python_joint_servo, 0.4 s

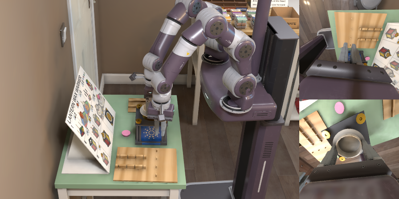R joints -38 29 19 94 0 39 -124, 387 65 159, 0 -1 -100, -30 -95 1, 76. L joints 14 9 28 110 1 33 -121, 375 266 184, 0 -1 -100, 96 -28 0, 13. Torso joints 752. Base. Camera 552 1551 1213, -9 -82 -56, -100 9 1
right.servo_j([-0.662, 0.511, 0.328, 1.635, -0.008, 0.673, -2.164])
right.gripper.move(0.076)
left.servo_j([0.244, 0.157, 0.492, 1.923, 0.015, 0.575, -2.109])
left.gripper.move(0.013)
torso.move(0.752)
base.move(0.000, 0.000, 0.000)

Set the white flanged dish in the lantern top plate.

right.servo_j([-0.661, 0.523, 0.342, 1.638, -0.008, 0.643, -2.165])
right.gripper.move(0.070)
